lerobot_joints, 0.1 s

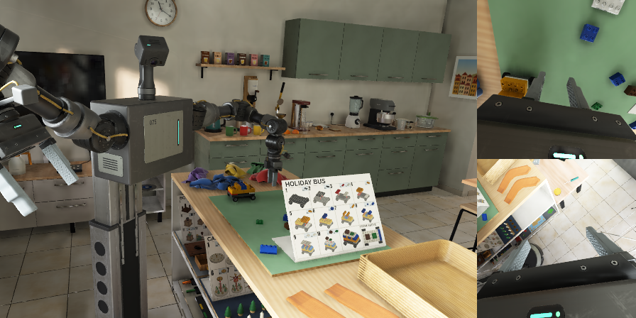R joints -6 123 1 67 -64 55 68, 456 -672 490, 49 27 -83, 40 -91 -6, 110. L joints 74 91 -87 106 -77 -3 -28, 319 605 126, 0 -1 -100, 74 -68 0, 43. Torso joints 835. Base. Camera 975 -1013 702, -45 85 -26, 88 48 5
{"right_j1.pos": -5.8, "right_j2.pos": 122.6, "right_j3.pos": 0.8, "right_j4.pos": 66.5, "right_j5.pos": -63.7, "right_j6.pos": 54.6, "right_j7.pos": 68.0, "right_grip.pos": 100, "left_j1.pos": 73.9, "left_j2.pos": 91.0, "left_j3.pos": -87.0, "left_j4.pos": 105.5, "left_j5.pos": -77.2, "left_j6.pos": -2.9, "left_j7.pos": -28.4, "left_grip.pos": 39, "t1.pos": 834.8, "forward.pos": 0.0, "left.pos": 0.0, "turn_left.pos": 0.0}

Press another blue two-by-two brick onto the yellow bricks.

{"right_j1.pos": -5.7, "right_j2.pos": 122.6, "right_j3.pos": 0.8, "right_j4.pos": 66.6, "right_j5.pos": -63.8, "right_j6.pos": 54.6, "right_j7.pos": 68.0, "right_grip.pos": 100, "left_j1.pos": 72.9, "left_j2.pos": 83.7, "left_j3.pos": -86.4, "left_j4.pos": 94.3, "left_j5.pos": -76.5, "left_j6.pos": -2.9, "left_j7.pos": -33.0, "left_grip.pos": 39, "t1.pos": 834.7, "forward.pos": 0.0, "left.pos": 0.0, "turn_left.pos": 0.0}
